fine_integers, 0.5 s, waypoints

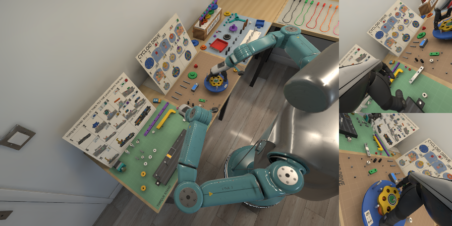R 513 -187 69, 1 -1 -100, 89 45 0, 62, tips 15 -6 124, 15 99 125, 6 44 73. L 516 143 125, 0 0 -100, -95 30 0, 22, tips 17 -21 107, 17 -72 108, 6 -43 75. Base. Camera 286 461 916, 36 -33 -87, -82 -55 -13
51312,-18658,6920,16476,26637,-25,6238,1457,-618,12415,1459,9864,12542,626,4375,7347,51563,14254,12481,-18559,25345,-36,2188,1653,-2084,10692,1659,-7216,10762,611,-4327,7455,0,0,0

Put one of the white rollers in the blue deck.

51333,-19922,11195,16537,26618,-70,6210,1465,-525,12417,1467,9778,12543,627,4384,7386,56031,17951,11963,-16106,26984,-60,1762,1653,-2384,10592,1686,-6783,10739,611,-4427,7455,0,7,2
